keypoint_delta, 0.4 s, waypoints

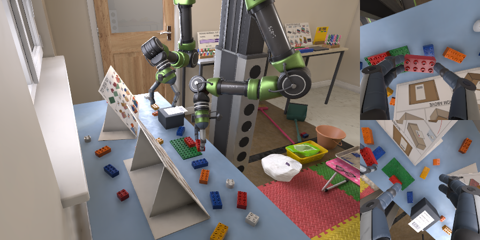R -71 436 980, -12 97 -23, -98 -7 19, 77, tips 0 -48 145, 12 47 147, -12 47 147. L 92 562 852, 1 100 0, 7 0 -100, 58, tips 0 37 145, 12 -38 146, -12 -38 146. Base. Camera 660, 0 47 88, 100 -1 0

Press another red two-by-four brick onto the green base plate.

R404447527445493460474486528t500500500i500500500m500500500 L456504601458500527544499474t500476494i500520496m500520496 B500500500
